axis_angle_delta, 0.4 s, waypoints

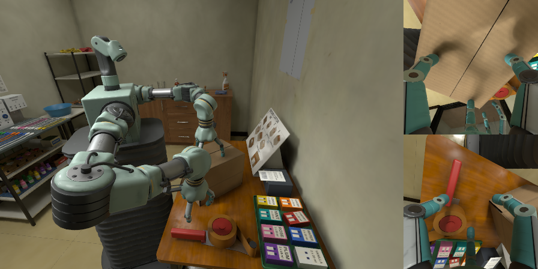R 272 -393 132, -1 22 -98, 54 82 18, 90, tips 0 -53 147, 46 26 147, -46 26 147. L 383 -191 207, 0 2 -100, 98 -22 -1, 134, tips 0 76 146, 63 -36 147, -66 -38 146. Base. Camera 182 -881 662, 23 87 -44, 96 -27 -3

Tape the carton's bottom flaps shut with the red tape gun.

right position: -4.9 -2.2 -4.6; rotation: -0.84 -0.41 0.36 6.8; gripper: 9.0; thumb: 0.0 0.0 0.0; index: 0.1 0.1 0.0; middle: 0.0 0.0 0.0
left position: 0.0 0.1 -0.7; rotation: -0.73 0.32 0.61 1.0; gripper: 11.9; thumb: 0.0 -0.1 0.0; index: -0.9 0.0 0.2; middle: 0.2 0.0 0.1
base: 0.0 0.0 0.0
